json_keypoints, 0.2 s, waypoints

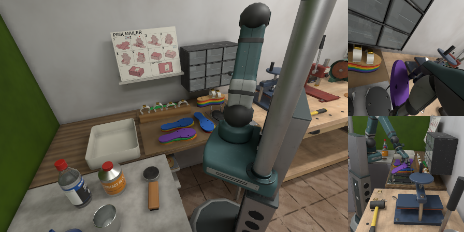R 127 -487 1089, 14 -1 -99, -10 -100 0, 54, tips 14 -1 125, 16 91 126, 6 45 63. Base. Camera -8 611 1581, 44 -72 -54, -87 -48 -6
{"arm": {"points": [109.8, -485.1, 1207.8, 130.2, -450.1, 1088.9, 123.2, -523.7, 1089.0], "thumb": [14.1, -1.0, 124.9], "index": [15.8, 90.8, 126.2], "middle": [6.4, 44.9, 63.2]}, "base": [0.0, 0.0, 0.000]}

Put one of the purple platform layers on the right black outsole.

{"arm": {"points": [99.3, -481.9, 1203.8, 118.7, -454.2, 1084.9, 113.0, -513.3, 1085.0], "thumb": [14.6, 8.6, 125.8], "index": [15.9, 83.2, 126.9], "middle": [6.4, 44.9, 63.1]}, "base": [-0.2, 0.0, 0.000]}
